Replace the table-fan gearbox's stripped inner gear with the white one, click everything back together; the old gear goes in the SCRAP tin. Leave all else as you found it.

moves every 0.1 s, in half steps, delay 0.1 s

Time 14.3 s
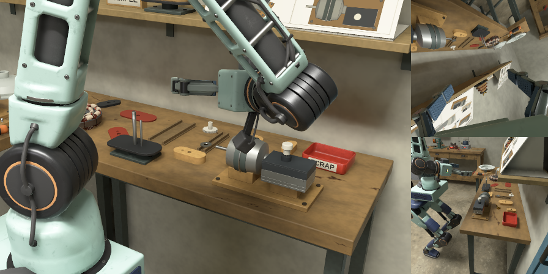C524 R505564455462522590407490464138e468488392

hold
B495500500
B482500500
B466499500
B454499501
B449499501
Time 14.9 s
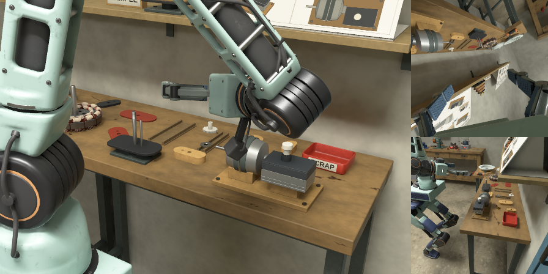C524 R499564444462522590407490463138e462488382

B451499501
B460499500
B475500500
hold
hold
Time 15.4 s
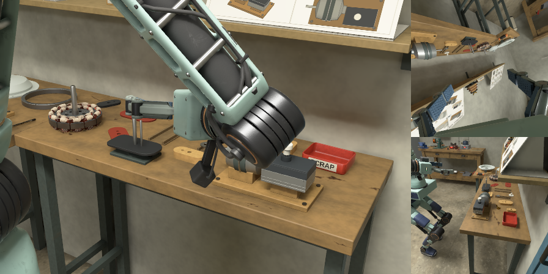C524 R490564428462522590407491464138e452488366

hold
hold
hold
R510502510492492494460
R524506519482480484460
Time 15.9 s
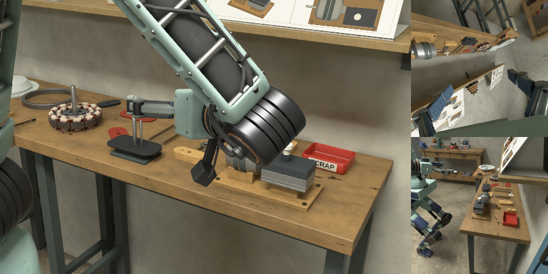C524 R491564430461525589408491462138e453488367

R541510534470466473460
R553514542464458465460
R561516549463454455460
R565518550464452450460
R563518549467452447464
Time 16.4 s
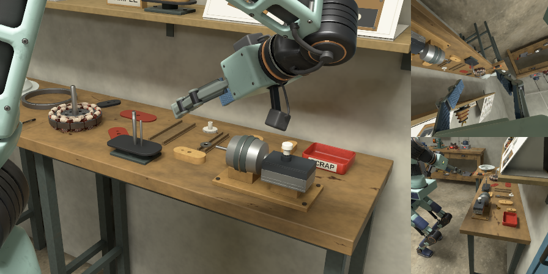C524 R505568441448565555429502429077e465491374

R563520549471450443500
R563522549475450441500
R563524549479450440500
R563524549483450439500
R565526548486450439500
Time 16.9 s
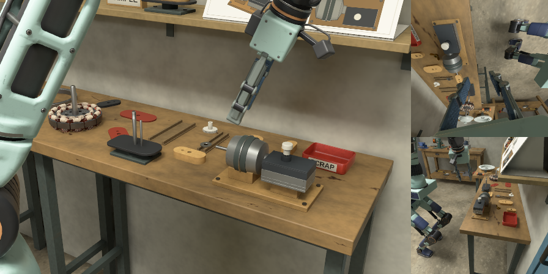C524 R522574455476596516474510404056e472497387

R565528548489448436500
R562532547493448438500
R557532544496450441500
R552534538497454449500
R538534528500466462500
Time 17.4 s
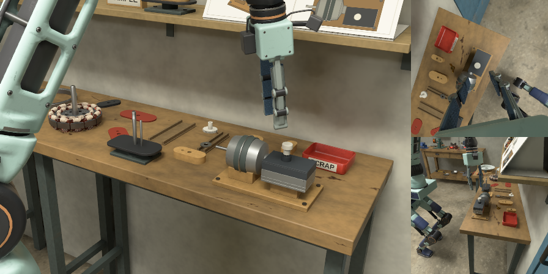C524 R539582467523597509524503403056e468497394

R524532517500478474500
R512520505500488487500
hold
hold
hold
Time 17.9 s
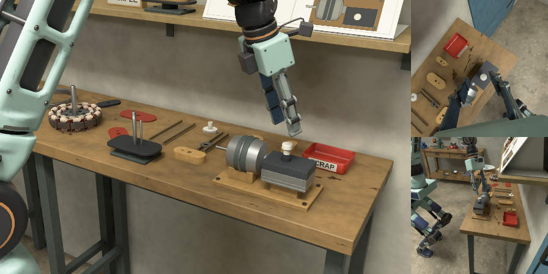C524 R542586470533594512535500406056e467496395

hold
R503506495500500500488
R505512491
R507518489
R507524489
R504528492
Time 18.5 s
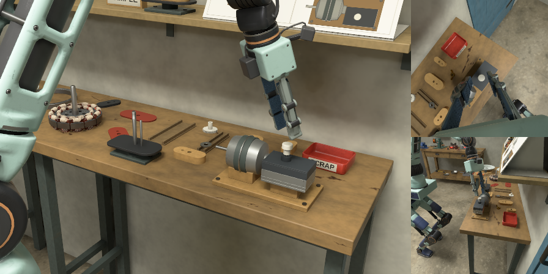C524 R543589468533594512535500406044e467496394

R502530499
R498528501
R500526500
R500520500
R500514500
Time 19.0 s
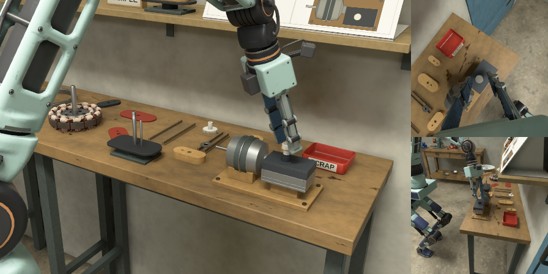C524 R544596467533594512534500406044e469498396

R500506500
hold
hold
R500500500500500500460
R500500500500500500460
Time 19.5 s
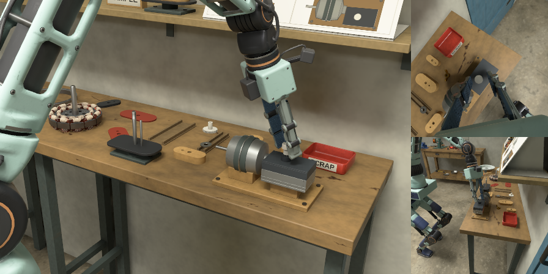C524 R544598467533594512535500406043e469498396

R500500500500500500460
R500500500500500500466
hold
hold
R500492500
